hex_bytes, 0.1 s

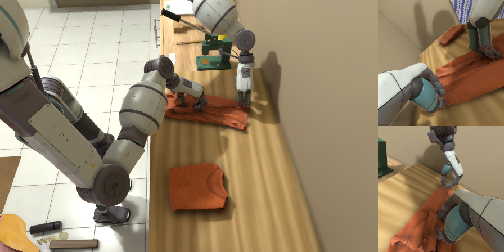R 10 894 795, 0 100 7, 100 0 -6, 28, tips 21 34 153, 30 82 155, 6 82 154. L 230 897 816, 10 99 -5, -3 5 100, 5, tips 21 -45 153, 30 -71 154, 6 -71 155. Base. Camera 922, 0 80 60, 100 0 0

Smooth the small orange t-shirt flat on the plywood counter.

800800800800800800C188008008008008008007F380280B7E27FC817800800800F36800800800800800800800800800800800800
